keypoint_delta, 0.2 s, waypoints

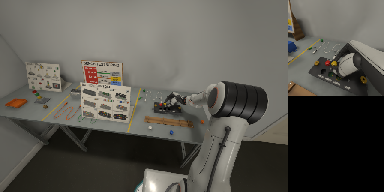R 199 655 642, -56 82 10, 9 -6 99, 9, tips 24 47 176, 22 90 178, 9 64 89, -14 61 80, -31 60 72. Base. Head 8 41. Camera 1579, 0 66 75, 100 0 0

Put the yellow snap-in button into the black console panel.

R499503501501499506499501489t498510497i502489497m500500500r500500500l501500500 B500500500 E499500
